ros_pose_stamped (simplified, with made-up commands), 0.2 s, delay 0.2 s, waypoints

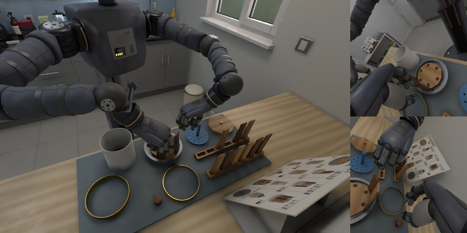R 551 -181 1101, 0 0 -100, 77 64 0, 18, tips 15 31 125, 24 63 125, 7 63 125, -10 40 66, -21 39 60. L 545 -20 1079, 5 -13 -99, 75 66 -5, 18, tips 15 -31 125, 24 -63 126, 6 -64 126, -10 -41 66, -21 -39 60. Base. Camera 802 -388 1530, -50 55 -67, 72 70 5
right_pose: {position: {x: 0.5515, y: -0.1811, z: 1.1014}, orientation: {x: 0.425, y: 0.905, z: 0.000, w: 0.000}}
right_gripper: {position: 0.0177}
right_thumb: {thumb_x: 0.0145, thumb_y: 0.0305, thumb_z: 0.1246}
right_index: {index_x: 0.0235, index_y: 0.0631, index_z: 0.1255}
right_middle: {middle_x: 0.0066, middle_y: 0.0633, middle_z: 0.1255}
right_ring: {ring_x: -0.0096, ring_y: 0.0401, ring_z: 0.0659}
right_little: {little_x: -0.0210, little_y: 0.0391, little_z: 0.0597}
left_pose: {position: {x: 0.5454, y: -0.0200, z: 1.0791}, orientation: {x: 0.407, y: 0.911, z: -0.050, w: 0.051}}
left_gripper: {position: 0.0178}
left_thumb: {thumb_x: 0.0151, thumb_y: -0.0308, thumb_z: 0.1245}
left_index: {index_x: 0.0241, index_y: -0.0634, index_z: 0.1257}
left_middle: {middle_x: 0.0064, middle_y: -0.0637, middle_z: 0.1258}
left_ring: {ring_x: -0.0098, ring_y: -0.0407, ring_z: 0.0663}
left_little: {little_x: -0.0215, little_y: -0.0390, little_z: 0.0596}
base: {forward: 0.0000, left: 0.0000, turn_left: 0.000}

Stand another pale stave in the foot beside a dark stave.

right_pose: {position: {x: 0.5504, y: -0.1820, z: 1.1019}, orientation: {x: 0.425, y: 0.905, z: 0.000, w: 0.001}}
right_gripper: {position: 0.0176}
right_thumb: {thumb_x: 0.0146, thumb_y: 0.0308, thumb_z: 0.1246}
right_index: {index_x: 0.0235, index_y: 0.0624, index_z: 0.1255}
right_middle: {middle_x: 0.0066, middle_y: 0.0634, middle_z: 0.1255}
right_little: {little_x: -0.0211, little_y: 0.0394, little_z: 0.0593}
left_pose: {position: {x: 0.5752, y: 0.0297, z: 1.0916}, orientation: {x: 0.123, y: 0.991, z: -0.026, w: 0.050}}
left_gripper: {position: 0.0181}
left_thumb: {thumb_x: 0.0151, thumb_y: -0.0308, thumb_z: 0.1244}
left_middle: {middle_x: 0.0063, middle_y: -0.0641, middle_z: 0.1258}
left_ring: {ring_x: -0.0098, ring_y: -0.0407, ring_z: 0.0665}
left_little: {little_x: -0.0213, little_y: -0.0390, little_z: 0.0596}
base: {forward: 0.0001, left: 0.0000, turn_left: 0.000}
